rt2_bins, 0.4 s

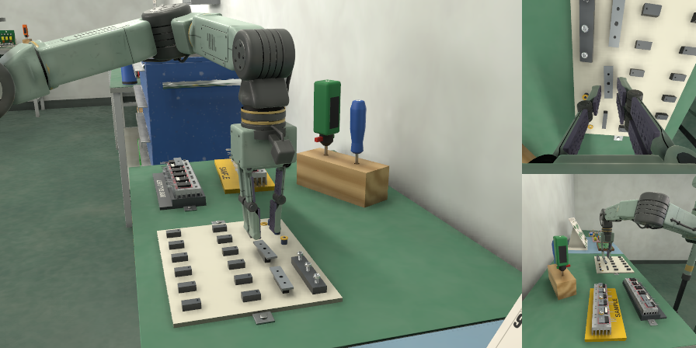R 659 -224 823, -1 0 -100, -99 -14 1, 24. Base. Camera 499 -941 1130, 20 93 -30, 98 -22 -1

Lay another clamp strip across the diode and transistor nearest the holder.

0 129 126 121 128 128 128 204 128 128 128
